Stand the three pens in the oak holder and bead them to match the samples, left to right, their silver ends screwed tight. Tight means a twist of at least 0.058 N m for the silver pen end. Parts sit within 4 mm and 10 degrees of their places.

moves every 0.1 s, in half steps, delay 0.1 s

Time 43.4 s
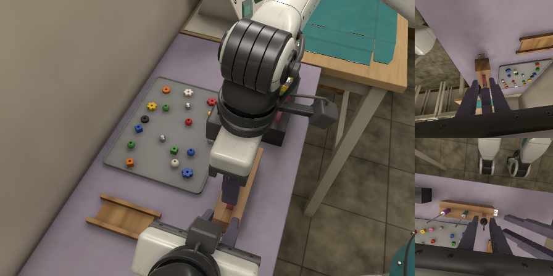C552 R513625321500600500466500406028e552559385 L508626308524571566406500534028e492550194

R464504527500498500503
R455510553500496500500
R463516575500492500500e529506523
R485522594500488500500
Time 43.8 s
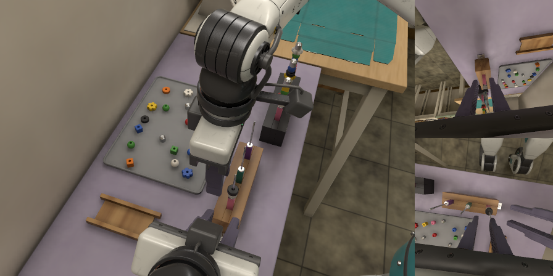C552 R507626325500600500467500406028e553560385 L508626308524571566406500534028e492550193

R502522601501486502500
R507526604501486502500
R507526602502484499500
R505526603502484499500
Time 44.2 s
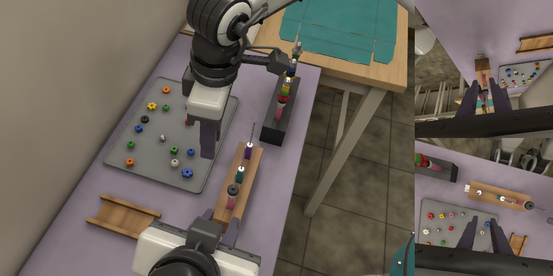C552 R505632348500600499477499403031e565564393 L508626308524571566406500534028e492550193

R505526603500484500500
R507526604500484500500
R506524602502486501500e534504511
R505524598502488501500
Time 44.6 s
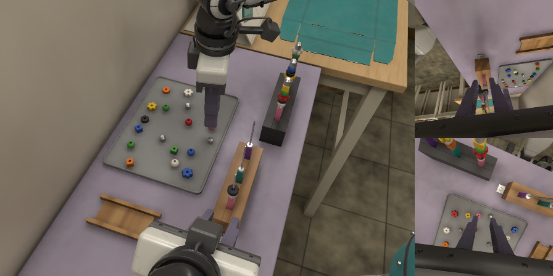C552 R506637369500600499488499401031e576567398 L508626308524571566406500534028e492550193

R503520582502490501500
R504516557502494499500
R501508533
hold
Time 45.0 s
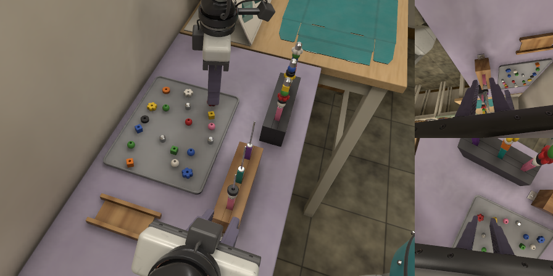C552 R507642389500600500497500400031e581568399 L508626308524571566406500534028e492550194

hold
hold
hold
R498502501500498506500
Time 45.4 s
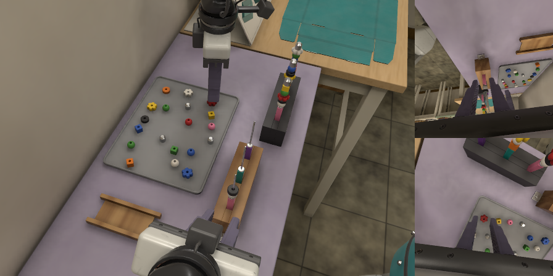C552 R507642391500600500496500400031e581568399 L508626308524571566406500534028e492550194

R496508499499498511500
R496516499500500515500
R494524500501500516500
R496528501501500512500
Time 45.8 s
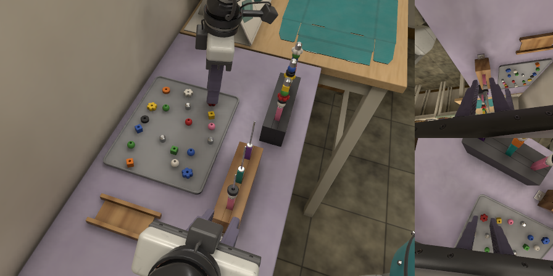C552 R506644391493600500497500400031e585569400 L508626308524571566406500534028e492550194

R498528501
R500516500
hold
R500500500
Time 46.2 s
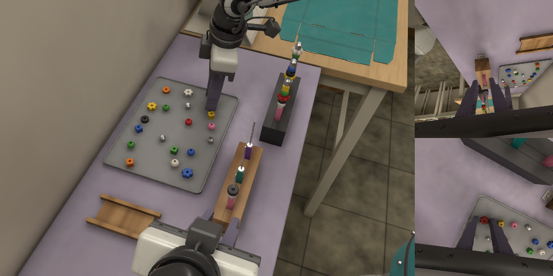C552 R506649391488599501497500400031e587571401 L508626308524571566406501534028e492550194

R500500500500500500469
hold
hold
hold
hold
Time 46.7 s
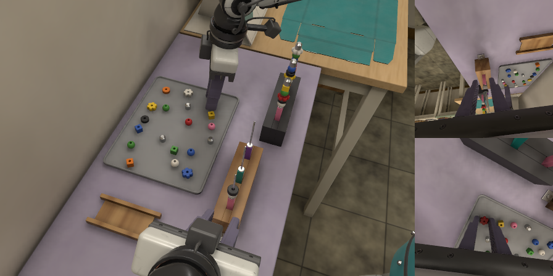C552 R506649391488599501497500400020e588571401 L508626308524571566406500534028e492550194

hold
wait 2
R500484500
R500466494
R502450472500502500500
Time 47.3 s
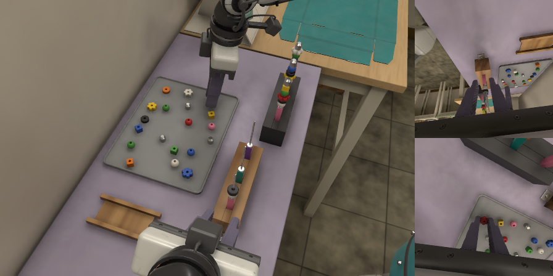C552 R506648391488599501497500400020e588571401 L508626308524571566406500534028e492550194

R503442447500506500500
R506442427499508498500
R509448414498508499500e480480495
R509452410498510499500e476478495
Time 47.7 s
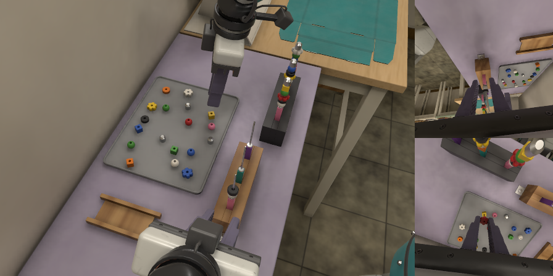C552 R507635378487599501492500400020e587568401 L508626308524571566406501534028e492550194

R509452408499510498500e467480493
R509452408500510500500e459480489
R509452410498510501500e456476486
R508452410498510499500e451474483
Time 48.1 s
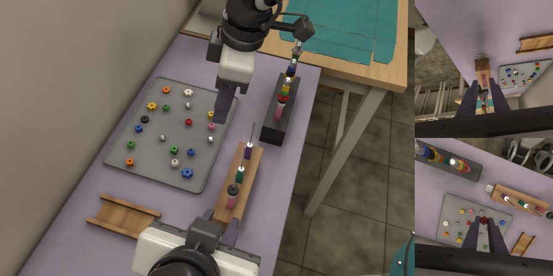C552 R509624358487599503485501401020e580563399 L508626308524571566406501534028e492550194

R508452410498510499500e443468475
R508452410500510500500
R509452410500510500500
R510454412498510499500
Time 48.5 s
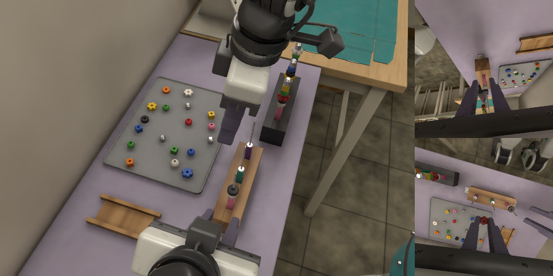C552 R511613338488599504477501403020e568556394 L508626308524571566406500534028e492550194

R508456419498508499500
R505468438
R504480462500502500500
R501490483
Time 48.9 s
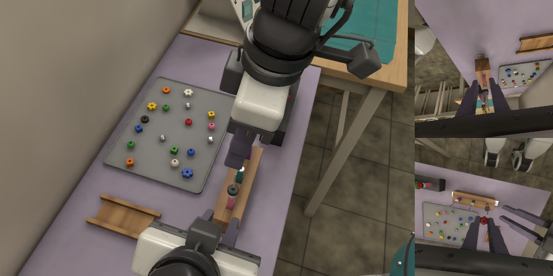C552 R512605322488599504472501404020e557549385 L508626308524571566406500534028e492550194

hold
R500500500498500501500
hold
R500504500
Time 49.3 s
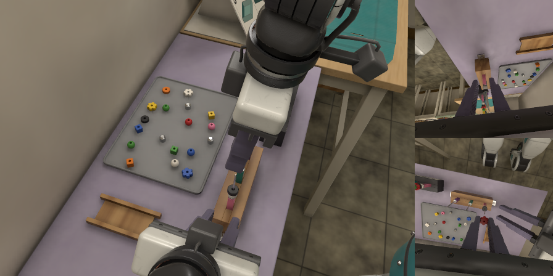C552 R512604321488599503472500404020e555548384 L508626308524571566406500534028e492550194

R499518498
R499534498
R498540499
R500540500e499512502
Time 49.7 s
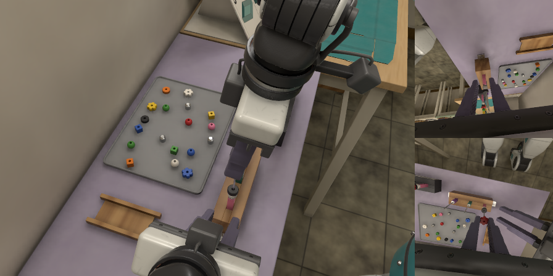C552 R512609321488599503472500404020e555550385 L508626308524571566406500534028e492550194

R500542500e501510504
R500546500
R502546499
R500540500
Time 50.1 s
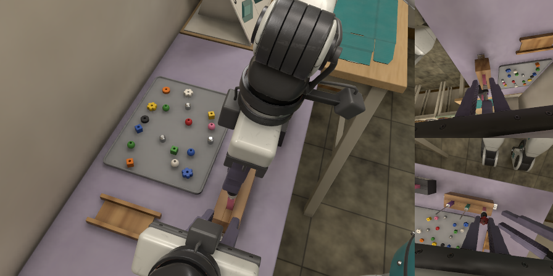C552 R512619321488599503472500404020e554553385 L508626308524571566406500534028e492550194

R501524502
hold
R500500500
hold
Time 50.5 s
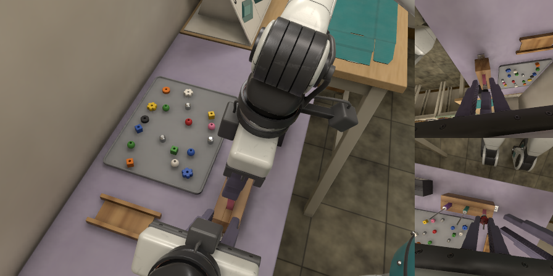C552 R512623321488599503472500404020e554556386 L508626308524571566406500534028e492550194

R499500498500500500515
R500500500500500500511
hold
hold
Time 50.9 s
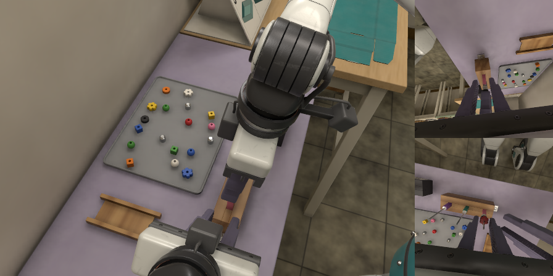C552 R512623321488599503472500404035e554556386 L508626308524571566406500534028e492550194

hold
hold
R498500501
R485500504
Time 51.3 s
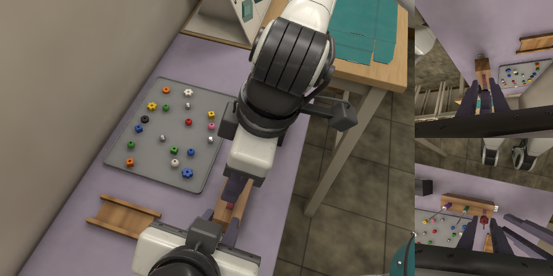C552 R512623321488599503472500404031e554556386 L508626308524571566406500534028e492550194

R468500511500500500494
R449506533499500498500
R437512556
R445522576499502496500
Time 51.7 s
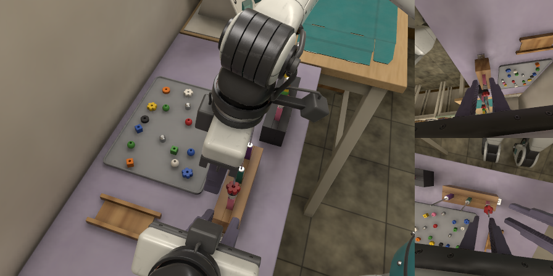C552 R506624324489599503472500404025e554557385 L508626308524571566406500534028e492550194

R460528591499504496500
R467530597499504496500
R469530596499502496500
R467530597499502496500
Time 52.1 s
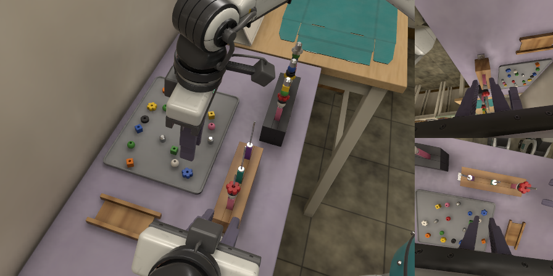C552 R495630346493600502469499405025e559562390 L508626308524571566406500534028e492550194

R467530597499504496500e508510506
R467530597501504496500e502506501
R467530595501502496500
R466528591499502496500
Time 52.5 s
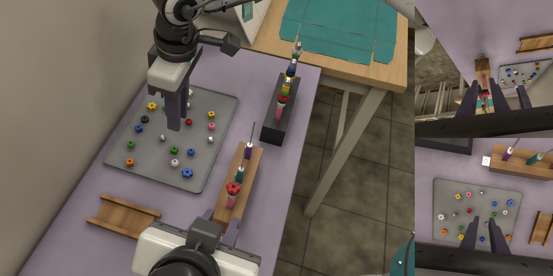C552 R488637367497600501467500405025e561565391 L508626308524571566406500534028e492550194

R469524586499502496500
R477520565501502498500
R483512542
R491506519
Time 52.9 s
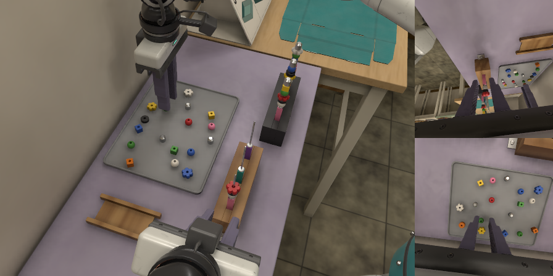C552 R482642384501600499466500406025e557568389 L508626308524571566406500534028e493550193

hold
hold
hold
R498514499
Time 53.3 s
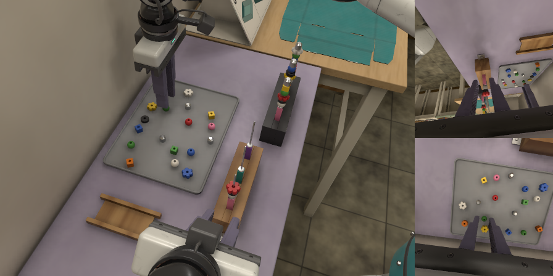C552 R481643385500600500466500406025e556569388 L508626308524571566406500534028e492551193

R496530499
R496534501
R498530501
R499518498
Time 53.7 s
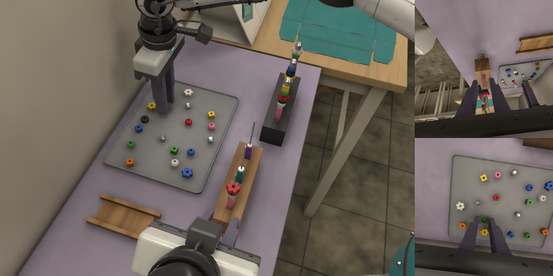C552 R480648385500600500466500406025e555571388 L508626308524571566406501534028e492551193

hold
R500500500
R500500500500500500475
hold
hold
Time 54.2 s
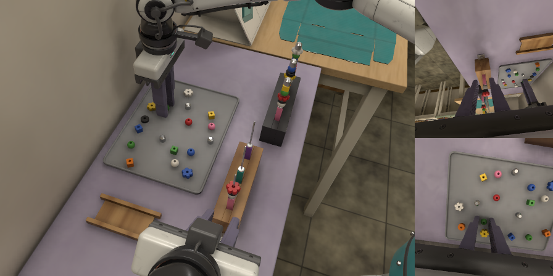C552 R480650385500600500466500406025e555572388 L508626308524571566406500534028e492551193

hold
hold
hold
R500484500
R503466495
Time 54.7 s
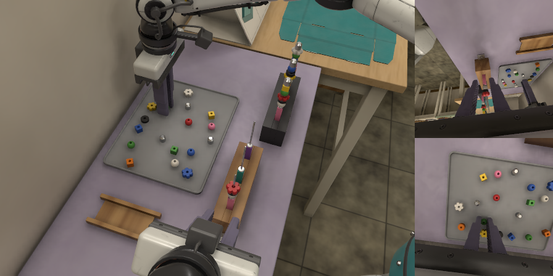C552 R480650385500600500466500406015e555572388 L508626308524571566406500534028e492551193

R514450475
R525440451
R536440431
R539448420
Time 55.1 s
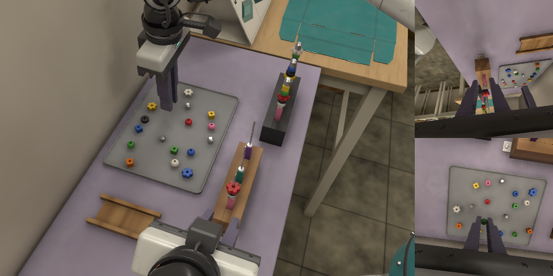C552 R483640380499600501466500406015e558568390 L508626308524571566406501534028e492551193

R541452418
R543452417e509474504
R544452414e504470499
R542452415
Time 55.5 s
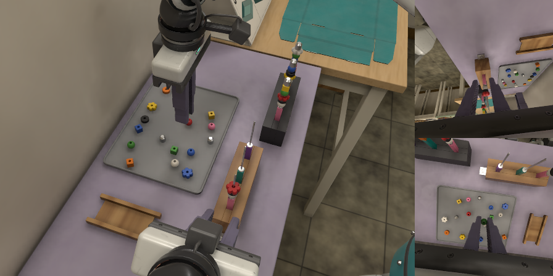C552 R493627360499600501466501406015e562562391 L508626308524571566406501534028e492550193

R542452415
R542450415
R542452415
R540452416
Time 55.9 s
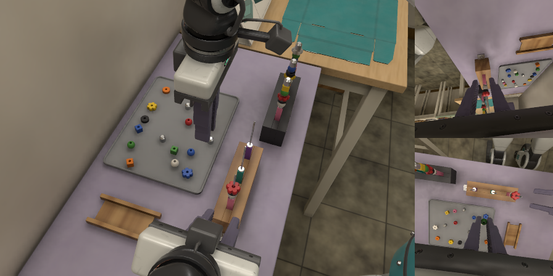C552 R502618343499600501466501406015e560557390 L508626308524571566406501534028e492551193

R541454418
R538456422
R529468442
R519480463
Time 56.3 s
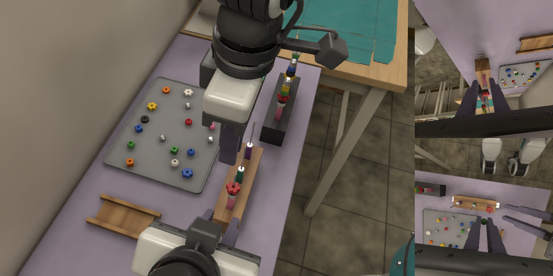C552 R511607325499600501466501406015e555550385 L508626308524571566406501534028e492551193

R508490483
hold
R500500500
hold
R500504500
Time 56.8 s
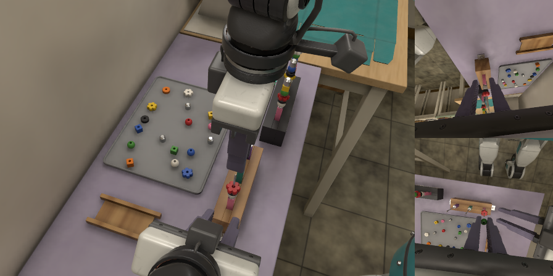C552 R513604321500600500466500406015e553549383 L508626308524571566406500534028e492550193

R499516498e501500502
R498530499
R498536501
R500538500
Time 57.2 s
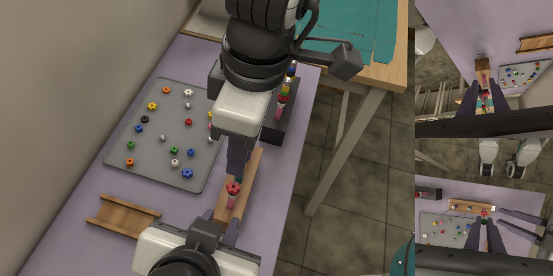C552 R513608320500600500466500406015e553549383 L508626308524571566406500534028e492550194

R500538500
R500538500
R500538500
R500534500
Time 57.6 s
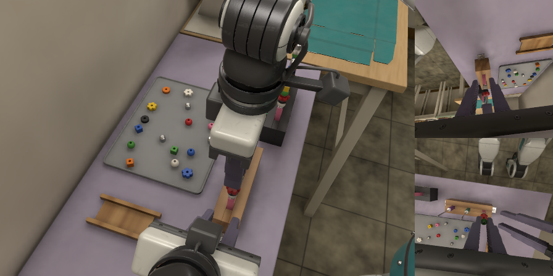C552 R513616320500600500466500406015e553553384 L508626308524571566406500534028e492550194

R500520500
hold
hold
hold
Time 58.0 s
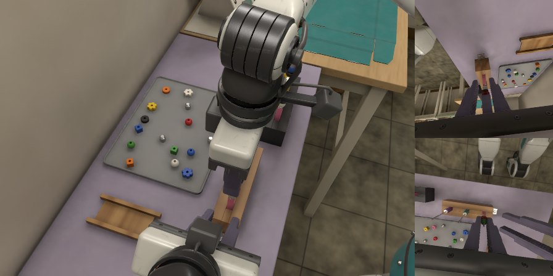C552 R513621320500600500466500406015e552556384 L508626308524571566406500534028e492550194

R500500500500500500514
R500500500500500500510
hold
hold
R490500503
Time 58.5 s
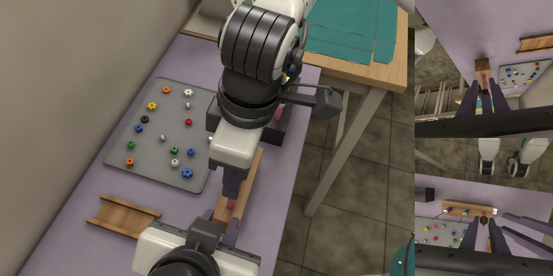C552 R513621320500600500466500406025e552556384 L508626308524571566406500534028e492550194

R476500509
R464504525500506500496
R456512548500518500500e511504509
R465520566500528500500
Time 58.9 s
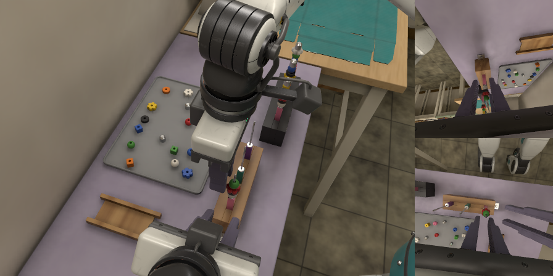C552 R507622324500600500463500407021e552557384 L508626308524571566406500534028e492550194

R484524573501534502500
R500526573501536502500
R505526569500536500500
R505526567500538500500
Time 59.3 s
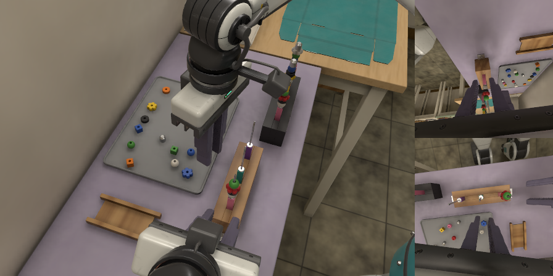C552 R504627340500600500440500420021e559559389 L508626308524571566406500534028e492550193

R505524567501538502500
R505524567501538502500
R504524565500538500500
R503526568502536499500e529508513
